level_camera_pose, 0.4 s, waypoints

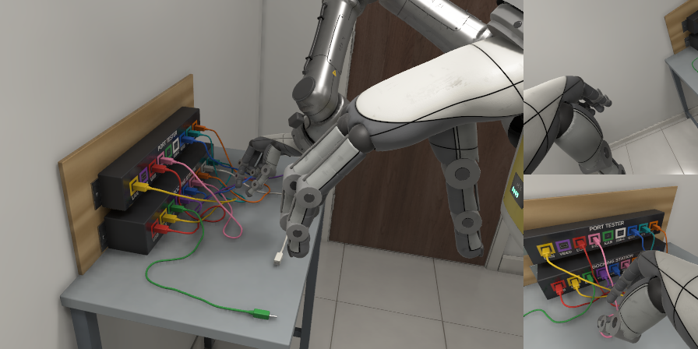R -18 455 832, -47 82 -33, -57 0 82, 11, tips 15 32 134, 16 70 135, 7 47 80, -11 43 71. L 97 189 285, 0 100 0, 100 0 -9, 104, tips 9 10 133, 25 -112 135, 6 -113 135, -11 -113 131. Base. Camera 585, 2 46 89, 100 -4 0
R496614458453582467443500582011t500500500i500500500m500500500r500500500 L524547321500600500600500491104t500500500i500500500m500500500r500500500 B500500500

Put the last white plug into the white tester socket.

R510625448474582449411500545011t500501500m500500499r500500499 L524547321500600500600500492104
